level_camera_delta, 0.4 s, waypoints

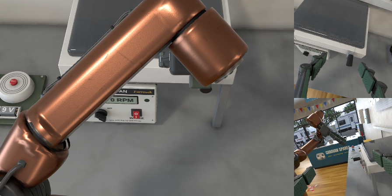R 473 527 551, -99 7 -9, -8 2 100, 138. L 83 567 517, 2 77 63, 100 -2 -2, 85. Camera 1010, -1 80 60, 100 1 0

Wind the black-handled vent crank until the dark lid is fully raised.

R501500501500500500500 L543578552459502506476
